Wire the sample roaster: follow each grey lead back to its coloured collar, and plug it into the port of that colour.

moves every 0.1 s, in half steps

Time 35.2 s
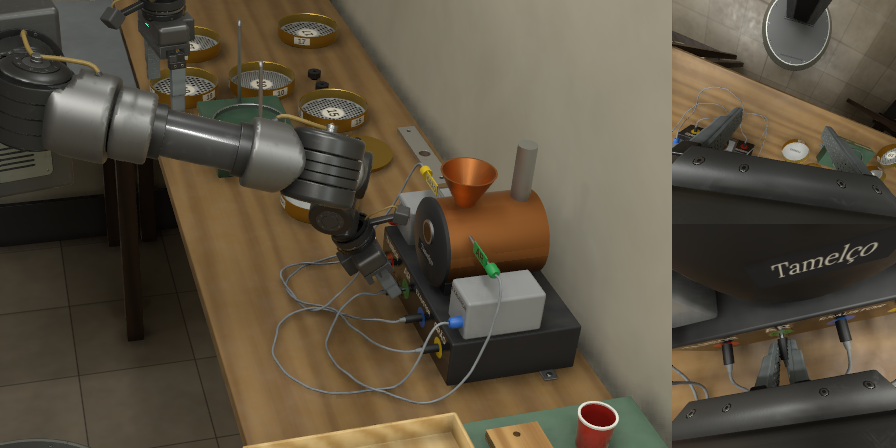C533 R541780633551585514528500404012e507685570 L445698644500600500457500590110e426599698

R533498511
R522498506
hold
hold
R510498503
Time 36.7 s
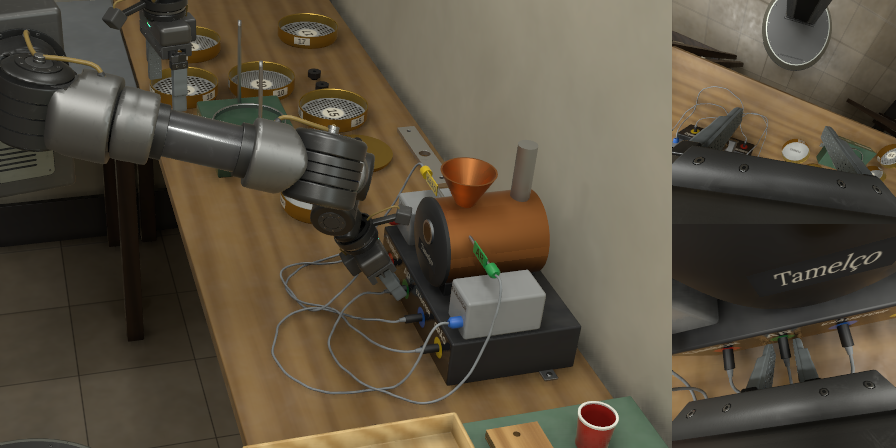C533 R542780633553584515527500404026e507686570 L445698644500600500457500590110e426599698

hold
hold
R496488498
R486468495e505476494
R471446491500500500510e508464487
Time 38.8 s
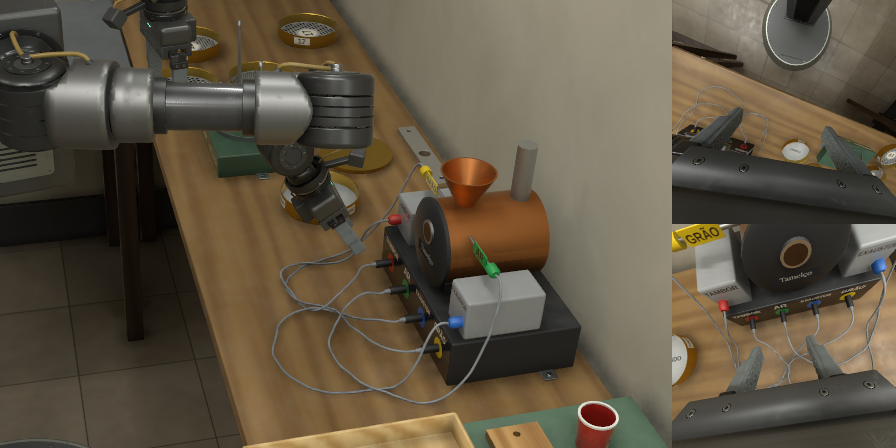C533 R521751627553584515527500404060e509663570 L445698644500600500457500590110e426599698

hold
hold
hold
hold
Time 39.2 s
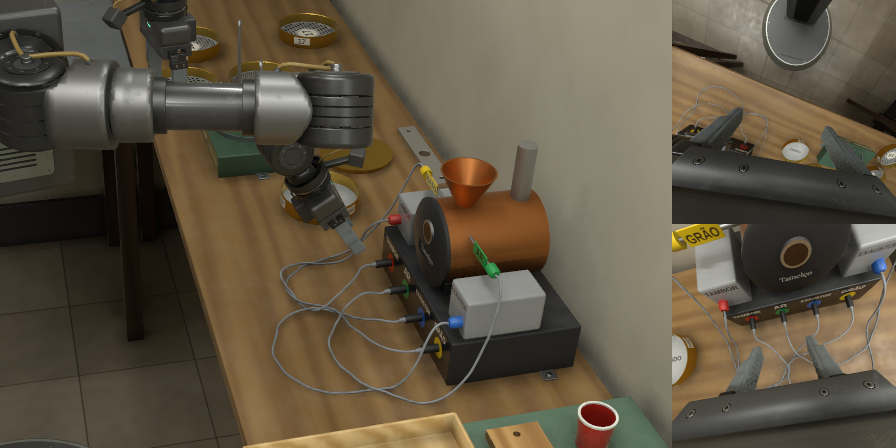C533 R521751627553584515527500404060e509663570 L445698644500600500457500590110e426599698

done
